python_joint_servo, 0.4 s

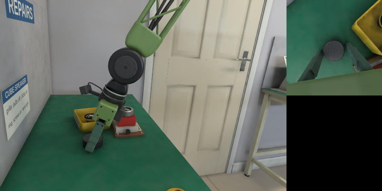R joints -14 50 100 -1 9 0, 945 215 12, 35 8 -93, 24 -97 0, 71. Torso joints 621. Camera 712 664 302, 20 -94 -28, -97 -23 8
arm.servo_j([-0.238, 0.866, 1.754, -0.011, 0.158, 0.007])
arm.gripper.move(0.071)
torso.move(0.621)

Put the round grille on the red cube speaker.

arm.servo_j([-0.238, 0.867, 1.753, -0.010, 0.158, 0.006])
arm.gripper.move(0.048)
